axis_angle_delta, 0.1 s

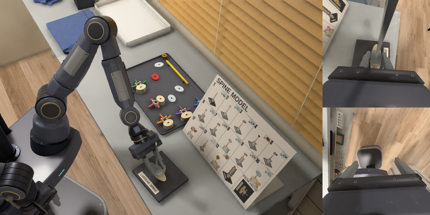R 369 -151 1042, 0 0 -100, 0 -100 0, 110. L 497 247 863, 64 -22 -73, -32 -95 0, 34. Base. Camera 866 -298 1981, -35 55 -76, 85 53 -1

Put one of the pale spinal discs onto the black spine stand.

right position: 0.0 0.0 0.0
left position: 0.0 0.0 -0.2; rotation: 0.57 -0.78 -0.25 0.2; gripper: 5.0
base: 0.0 0.0 0.0
